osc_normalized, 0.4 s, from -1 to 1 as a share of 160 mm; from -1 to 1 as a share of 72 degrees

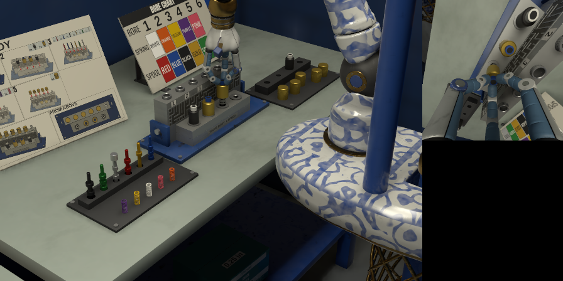R 469 -20 137, 0 -1 -100, 100 0 0, 11, tips 0 -12 146, 13 8 146, -11 6 146. Base. Camera -531 1280 938, 54 -67 -52, -78 -62 -1

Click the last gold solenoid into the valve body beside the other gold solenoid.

[0.004, 0.000, -0.056, 0.000, 0.000, 0.000, 1.00, 0.000, 0.000, 0.000, 0.000, 0.000, 0.000, 0.000, 0.000, 0.000, 0.000, 0.000, 0.000]
